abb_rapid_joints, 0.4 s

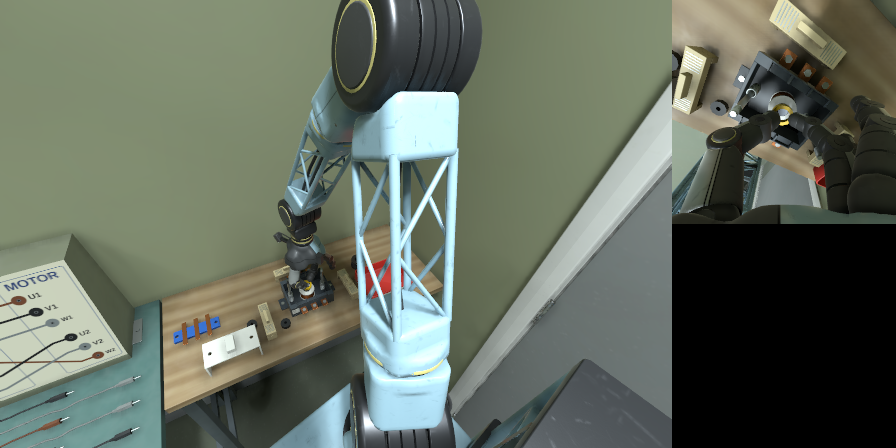R joints 33 20 23 133 -15 29 73, 509 -101 930, 1 0 -100, 32 -95 0, 10, tips 0 -17 176, 30 95 176, 0 16 179, -30 95 176. Torso joints 488. Camera 8 154 1648, 61 -44 -66, -59 -81 0
MoveAbsJ [33.3,19.6,22.9,132.8,-15.1,29.3,72.8], vmax, fine, tool0;
g_MoveTo 9.9;
Set_thumb [0.0,-17.0,176.1];
Set_index [30.3,95.1,175.9];
Set_middle [0.0,16.2,178.8];
Set_ring [-30.3,94.6,176.1];
Set_torso [488.4];

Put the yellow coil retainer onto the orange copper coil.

MoveAbsJ [32.1,21.1,21.8,133.1,-16.3,27.6,73.9], vmax, fine, tool0;
g_MoveTo 0.0;
Set_thumb [0.0,20.7,152.4];
Set_index [30.3,94.7,176.1];
Set_middle [0.0,-37.9,137.8];
